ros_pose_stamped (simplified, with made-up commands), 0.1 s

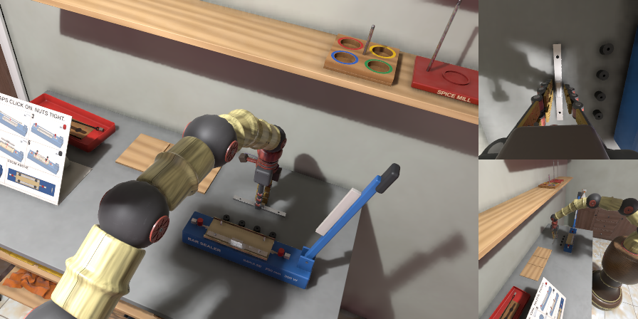R 795 -72 29, 0 0 -100, -100 -8 0, 23. Base. Camera -122 -318 1081, 69 26 -68, 43 -90 9
pose: {position: {x: 0.7948, y: -0.0724, z: 0.0294}, orientation: {x: 0.734, y: -0.680, z: 0.001, w: 0.002}}
gripper: {position: 0.0235}
base: {forward: 0.0000, left: 0.0000, turn_left: 0.000}

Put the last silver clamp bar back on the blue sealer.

pose: {position: {x: 0.7950, y: -0.0723, z: 0.0292}, orientation: {x: 0.734, y: -0.680, z: 0.000, w: 0.002}}
gripper: {position: 0.0002}
